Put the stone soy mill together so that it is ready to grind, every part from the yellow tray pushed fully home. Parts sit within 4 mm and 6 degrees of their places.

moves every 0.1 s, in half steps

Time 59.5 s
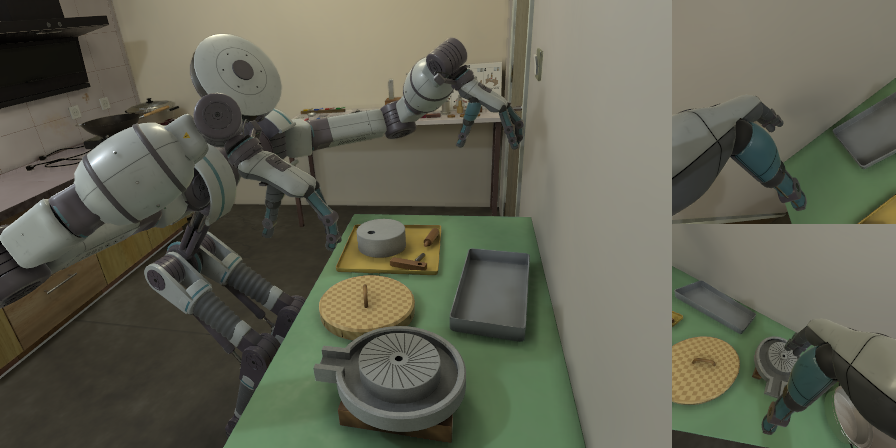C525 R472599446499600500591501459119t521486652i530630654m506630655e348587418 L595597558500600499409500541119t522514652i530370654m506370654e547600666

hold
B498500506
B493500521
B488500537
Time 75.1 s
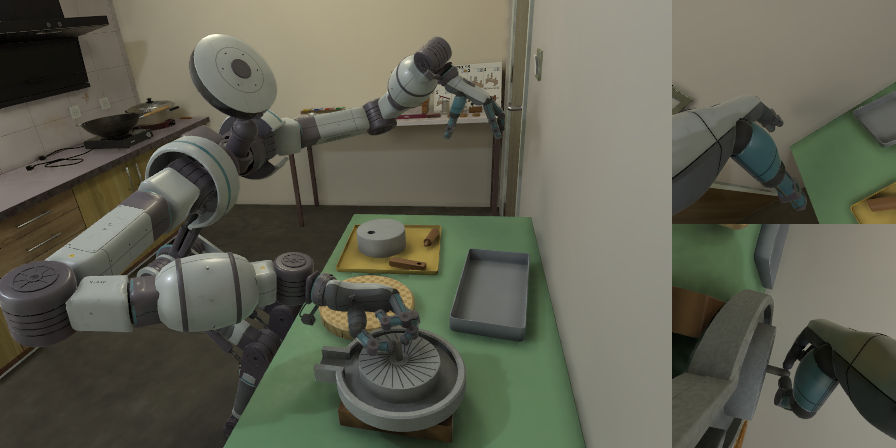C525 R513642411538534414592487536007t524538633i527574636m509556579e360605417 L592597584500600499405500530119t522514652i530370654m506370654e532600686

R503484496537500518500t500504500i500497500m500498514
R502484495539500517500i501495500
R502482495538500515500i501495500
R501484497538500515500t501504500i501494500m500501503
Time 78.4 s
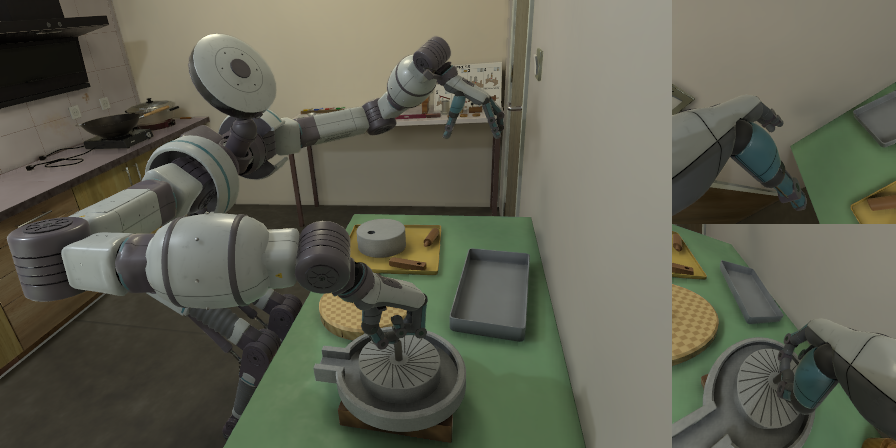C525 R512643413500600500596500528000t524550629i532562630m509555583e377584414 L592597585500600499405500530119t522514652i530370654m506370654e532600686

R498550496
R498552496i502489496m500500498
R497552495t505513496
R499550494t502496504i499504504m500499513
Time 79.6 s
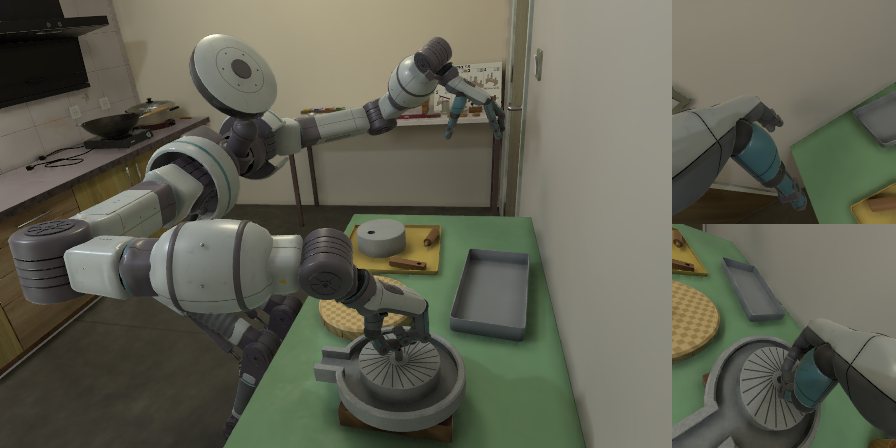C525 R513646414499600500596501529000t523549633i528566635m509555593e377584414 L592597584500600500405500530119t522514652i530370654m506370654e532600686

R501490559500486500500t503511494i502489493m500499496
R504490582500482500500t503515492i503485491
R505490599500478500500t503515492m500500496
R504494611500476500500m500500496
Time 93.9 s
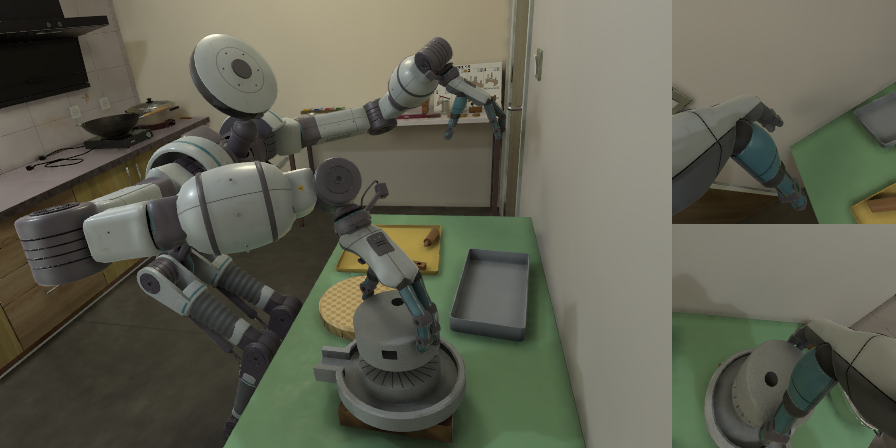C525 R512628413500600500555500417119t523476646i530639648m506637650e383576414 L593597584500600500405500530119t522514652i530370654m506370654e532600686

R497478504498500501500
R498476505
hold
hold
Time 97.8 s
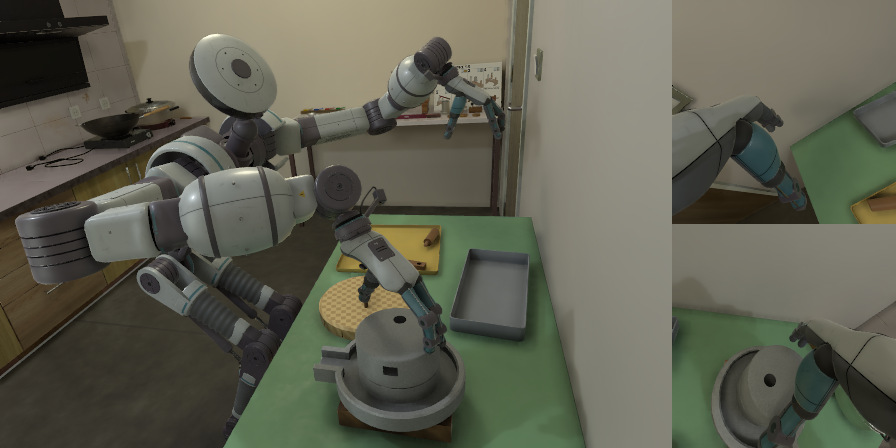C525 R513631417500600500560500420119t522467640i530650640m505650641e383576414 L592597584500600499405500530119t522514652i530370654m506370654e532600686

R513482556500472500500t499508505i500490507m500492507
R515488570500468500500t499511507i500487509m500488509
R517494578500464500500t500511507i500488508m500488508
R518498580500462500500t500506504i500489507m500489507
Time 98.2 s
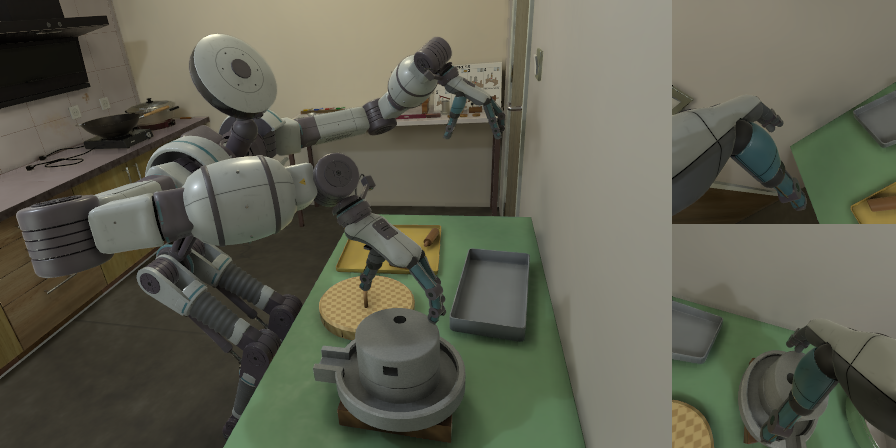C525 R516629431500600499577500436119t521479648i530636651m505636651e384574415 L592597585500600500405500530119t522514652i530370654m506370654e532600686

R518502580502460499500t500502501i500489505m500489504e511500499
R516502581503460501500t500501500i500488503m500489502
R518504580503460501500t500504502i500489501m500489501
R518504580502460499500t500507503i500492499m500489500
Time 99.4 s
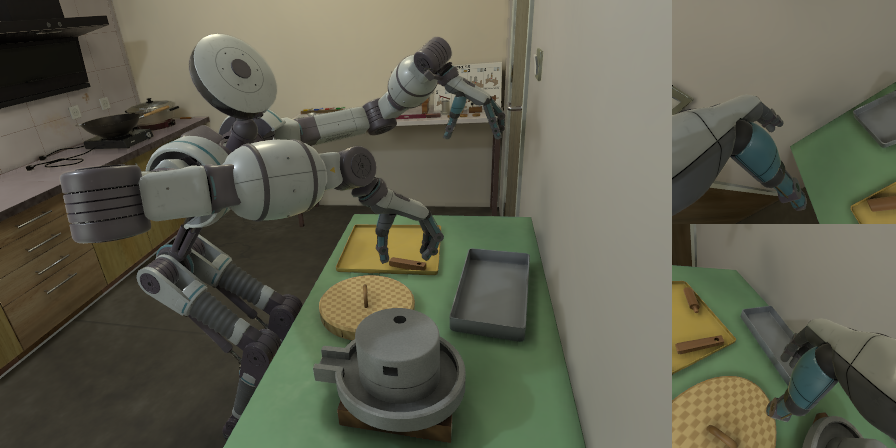C525 R527634481499600499599501516069t521507653i530597655m506594655e403563417 L592597584500600500405500530119t522514652i530370654m506370654e532600686

R520520579502460499500t500511500i500490500m500495500e553486510
R519522577502462499500t500511500i500495500m500496500e556490511
R519524577502462499500t500511500i500497500e561494513
R516526576502460499500t500511500
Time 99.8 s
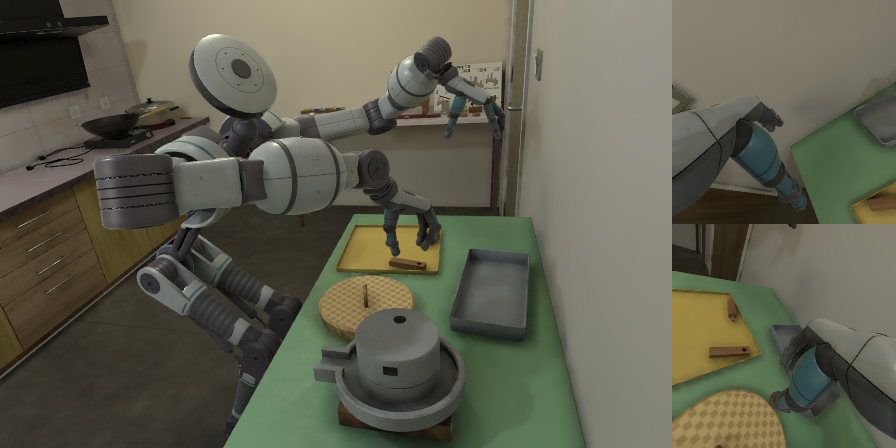C525 R531638497500600499591501542049t521520653i530590655m506589655e415560420 L592597584500600500405500530119t522514652i530370654m506370654e532600686

R516532576502460499500t500502500i500497500m500499500
R517534574503462501500t501509499i500492499m500496499
R518538571501462502500t500502500i501500500m500501500
R517542569500460500500t500503500i500501500m500501500
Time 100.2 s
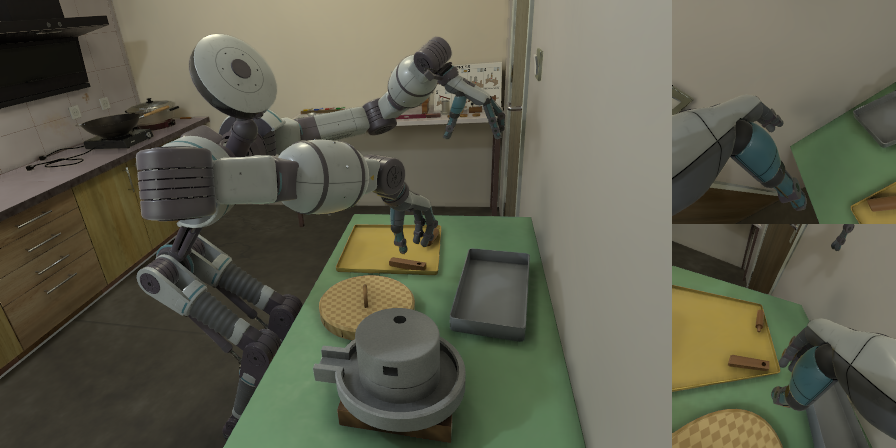C525 R534645512499600499575501566040t522527653i530586654m506588654e429560424 L592597584500600500405500530119t522514652i530370654m506370654e532600686

R515548564502460499500i500504500
R512552558502462499500t500501500i500502500
R511552548502468499500
R510546540502472499500
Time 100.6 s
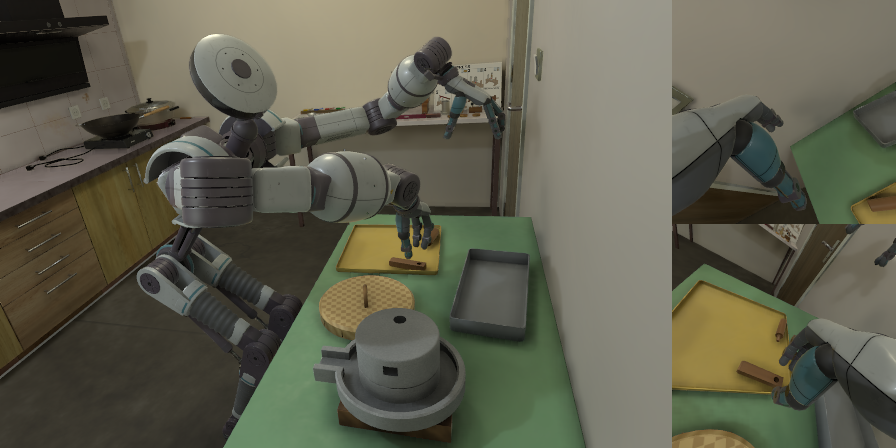C525 R537656524499600500556501583041t522527653i530589654m506589654e443566428 L592597584500600500405500530119t522514652i530370654m506370654e532600686

R506534526500480500500
R501522517500486500500
R502510508
R501504502
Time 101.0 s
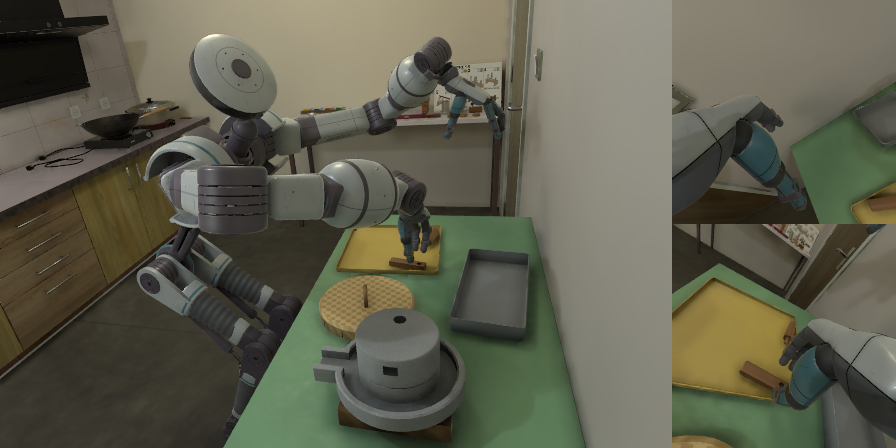C525 R537660527499600500548501588041t522527653i530589654m506589654e449571429 L592597584500600500405500530119t522514652i530370654m506370654e532600686

hold
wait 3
R501502497
R503504496
hold
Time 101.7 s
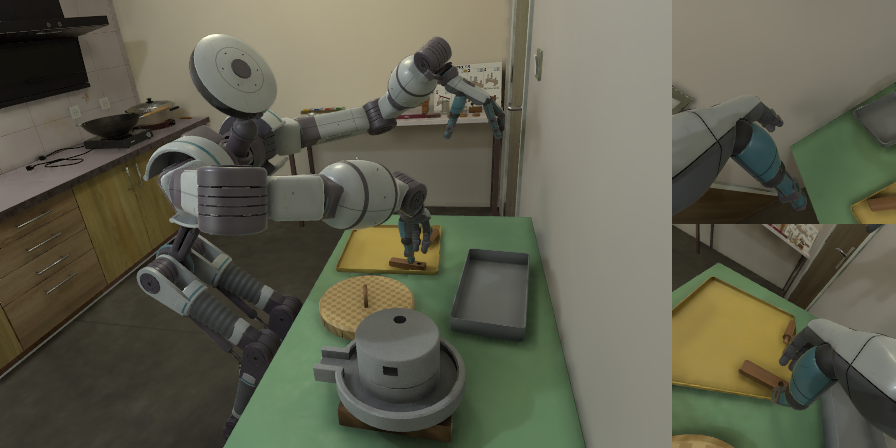C525 R538660526499600500548501587041t522527653i530589654m506589654e449571429 L592597585500600499405500530119t522514652i530370654m506370654e532600686

hold
hold
R493504503t500503500i500498500m500497500
R486508509i500499500m500499500
R480514514t500509498i500495499m500498499
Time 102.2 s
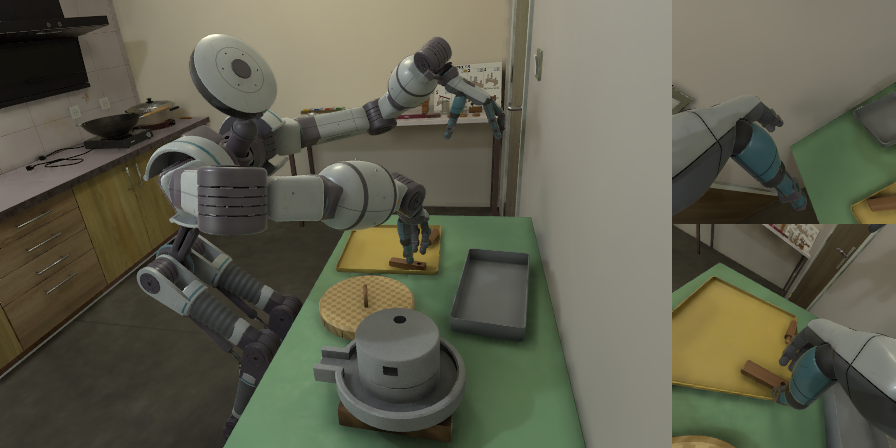C525 R536661527499600500548501588038t522529653i530587654m506587654e449571429 L592597584500600499405500530119t522514652i530370654m506370654e532600686

R479518517500498500500t500501500i500498500m500499500e502508499
R483520515t500504499i500498500
R491518509t500497501i500502501m500500501
R499514507t500501500i500499500
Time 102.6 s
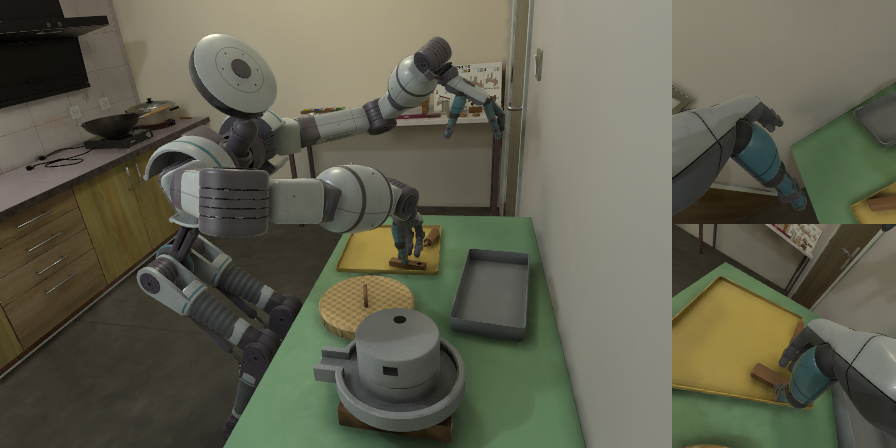C525 R533665530499600500548501588033t522533653i530585654m506586654e449572429 L592597584500600499405500530119t522514652i530370654m506370654e532600686

R505510511t500498501i500500501
R510504515
R511502519t500498500i500501500
R512500516
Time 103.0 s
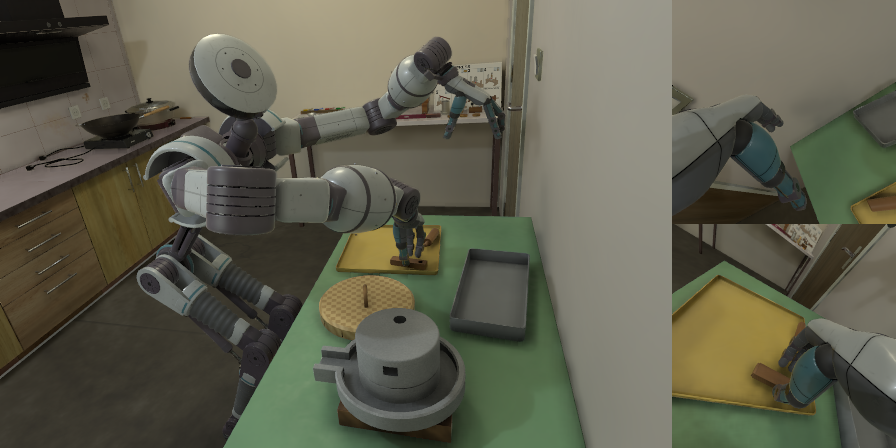C525 R534666533499600500548501588035t522531653i530585655m506586655e453572431 L592597584500600500405500530119t522514652i530370654m506370654e532600686

R511500510
R511502499
R508504489
R510508484
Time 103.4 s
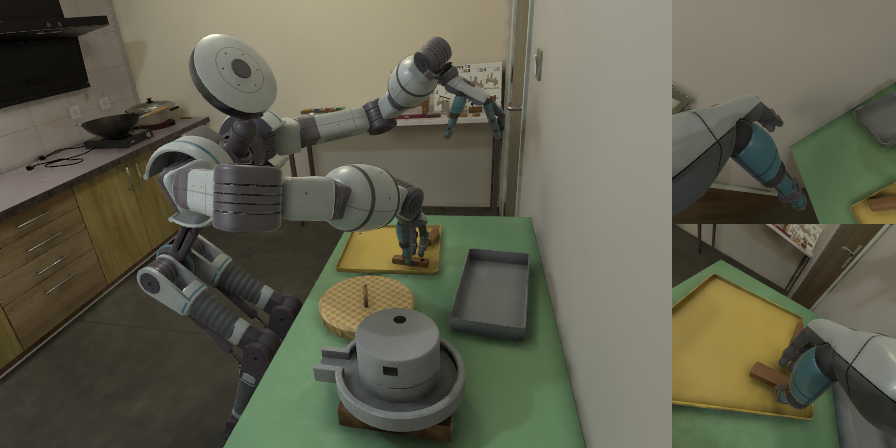C525 R537666533499600500548501588036t521530653i530586655m506586655e454572432 L592597585500600499405500530119t522514652i530370654m506370654e532600686

R515508484t500501500i500498500m500498500
R514510487t500504500i500495500m500494500
R509508491
R505504496t500504500i500495500m500494500
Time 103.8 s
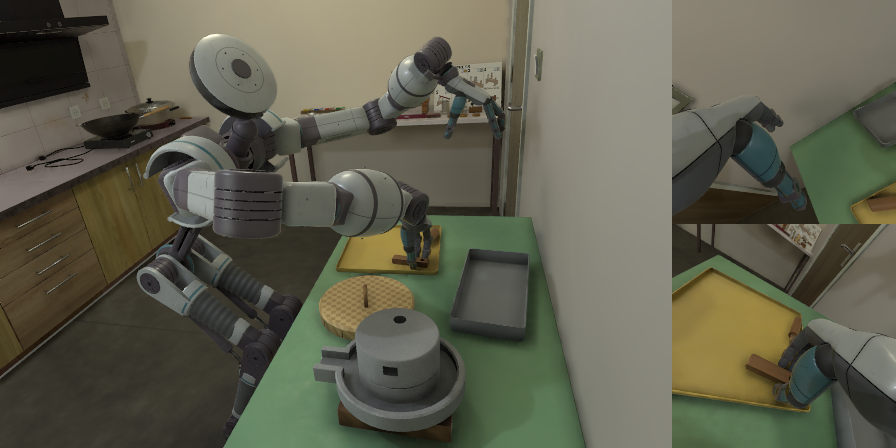C525 R539668531499600500548501588030t522532653i530583655m506583655e454575432 L592597584500600499405500530119t522514652i530370654m506370654e532600686

R502500499500502500500t500503500i500495500m500494500
Rt500503500i500495500m500494500
R500500500500500500500t500503500i500495500m500494500
Rt500499500i500495500m500500499
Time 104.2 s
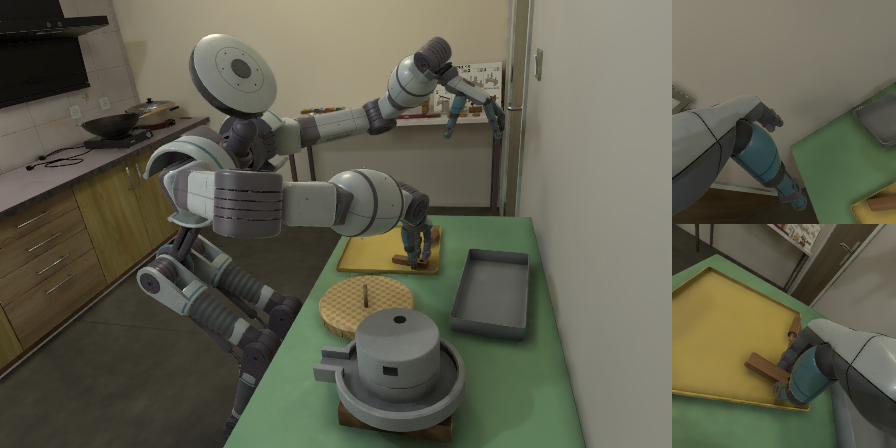C525 R539668530499600500548501588021t522535653i530577655m506576655e454574432 L592597585500600499405500530119t522514652i530370654m506370654e532600686

Rt500503499i500498499m500498499
Rt500511497i500495498m500496498
Rt501519495i500491497m500493498
Rt501519495i499489497
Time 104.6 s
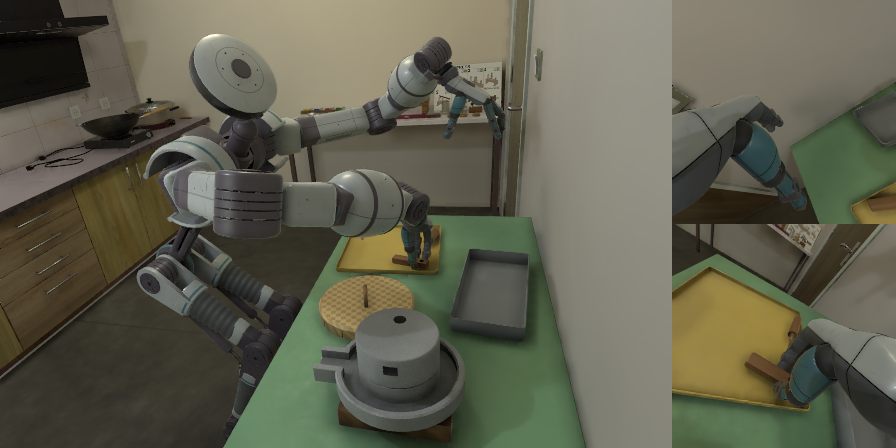C525 R539668530499600500548501588019t522536653i530575654m505575655e454575432 L592597584500600499405500530119t522514652i530370654m506370654e532600686

Ri499489496m501493497 Lt500504499i500494498m500498499
Rt501518495 Lt500514494i500487493m500489494
Ri500489496 Lt500522487i500475483m500484489
Lt500525481i500475480m500476482
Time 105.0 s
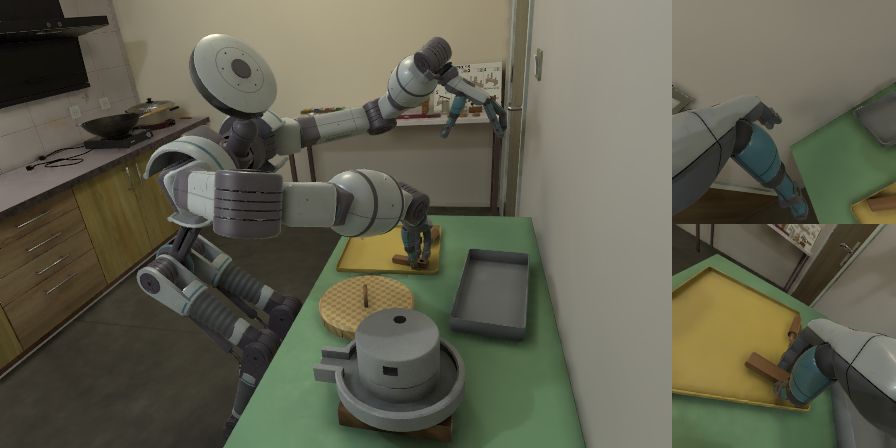C525 R539668530499600500548501588018t522536653i529575654m506575654e454575432 L592597584500600499405500530119t522527646i530358648m506360649e532600686

Lt503517486i500483484m500483486
Lt500509490i500492490m500491491
Li500497496m500494494
hold
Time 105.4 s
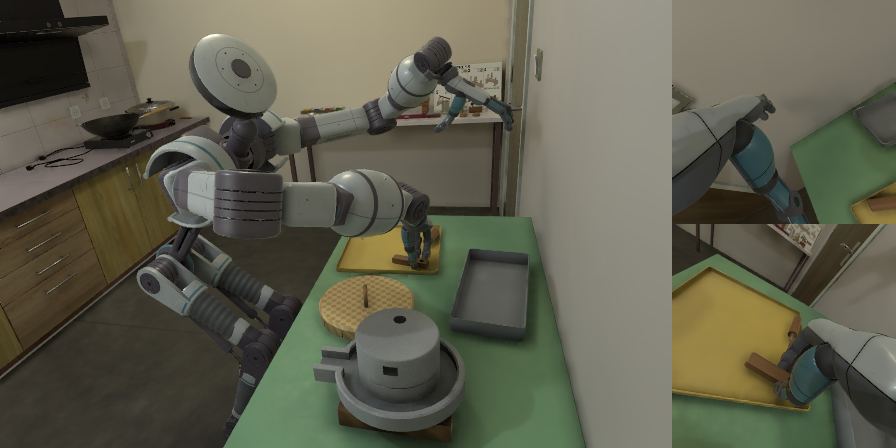C525 R539668530499600500548501588018t522536653i530575654m506575654e454575432 L592597584500600499405500530119t522544631i530341631m506343634e532600686

R500498500 Lt499498501i500502502m500501502
R500496500 Lt500494504i500505505m500504505
R500492500 L499500498500502500500m500505505
R499486498 L495502489t500495506i500505505m500505505
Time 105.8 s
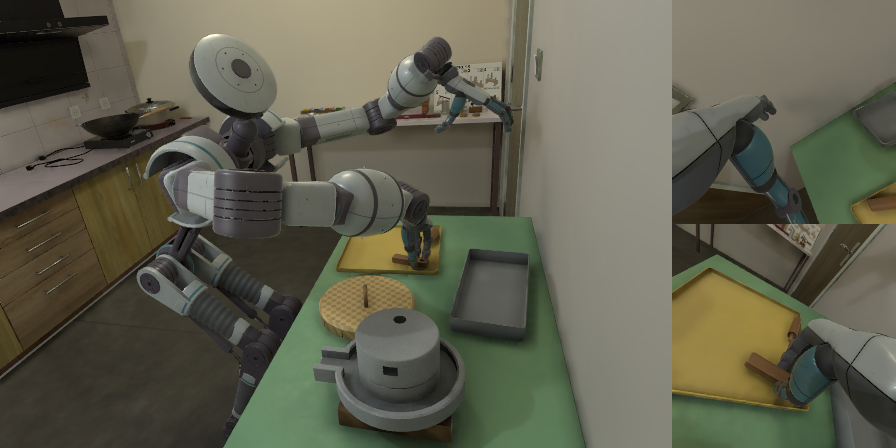C525 R539668530499600500548501588018t522536653i530575654m506575654e454574432 L592597584500600499405500531119t522540633i530345635m506345637e532600686

R498476496 L489506476498500501500t500497505i500505505m500504504
R498464490500504500500 L479510455495502503500t500497504
R495452480500508500500 L471514434493504503500t500499500i500502501
R492440469500512500500 L462518416493506503500t500496502i500504502m500503501
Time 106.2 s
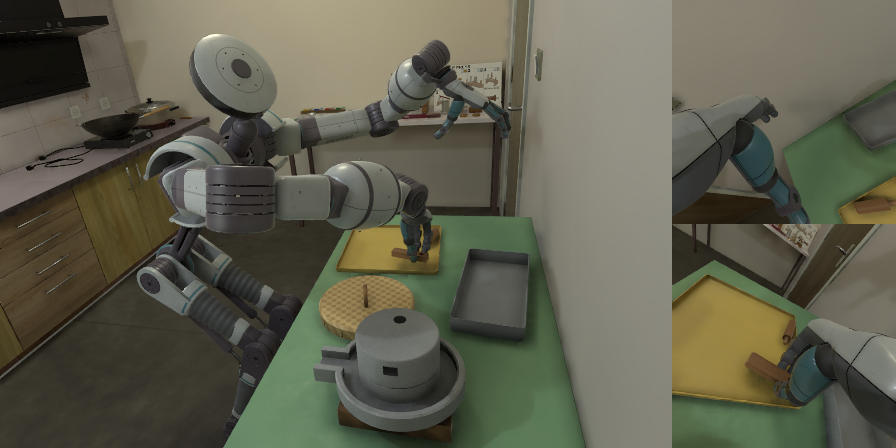C525 R539661528499600500550501586018t522536653i530575654m506575654e451571430 L588599576498600496405500532119t522536638i530349639m506349641e534601682

R489432459500514500500 L455520404493506503500t500499501i500501500m500501500e522510448
R487426449500516500500 L452520399491506504500t500499500i500502501m500501500e522508439
R485424441500518500500 L454518398492506506500t500498501i500503501m500501500e522512434
R484426434500520500500 L454518398490506507500t500501500i500498499m500499499e520514435
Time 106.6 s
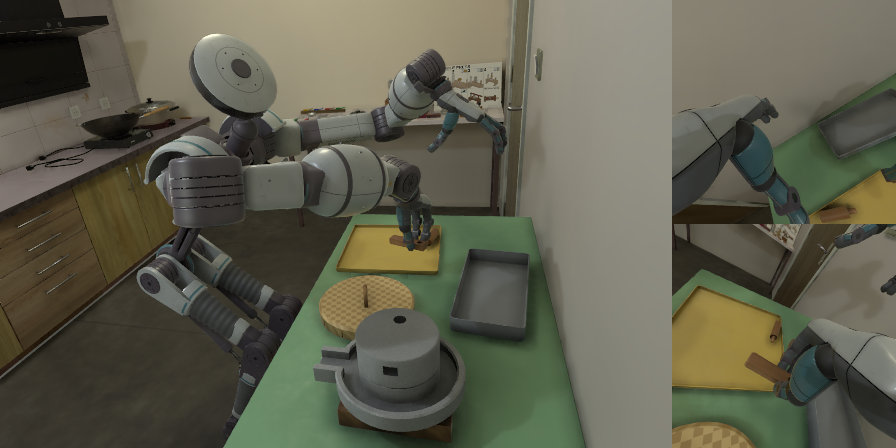C525 R536646518500600500560500580018t522536653i530575654m506575654e438565426 L579603555495599491407499536119t522534639i530352640m506350641e539604669

R482434429501522502500 L454522398489506505500m500499500
R481440423501520502500 L454520398489506505500i500497499
R480444421498520501500 L452520399491508504500
R479450417498520501500 L452518399491508504500e511514430
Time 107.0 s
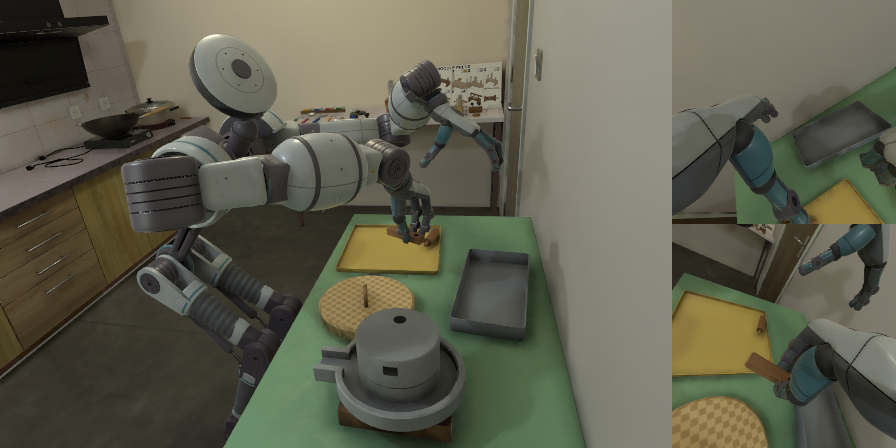C525 R533633503499600500571500570018t522536653i530575654m506575654e422563421 L569607534490598485409497541119t522535640i530349639m506349641e542608655

R478452415498520501500e429512481 L454518398491506504500e510514427
R479456413501520502500 L454518398489506505500e507516426
R480460410501520502500 L454522398489506505500e504520425
R479466408500520500500 L454520398489506505500e502518424
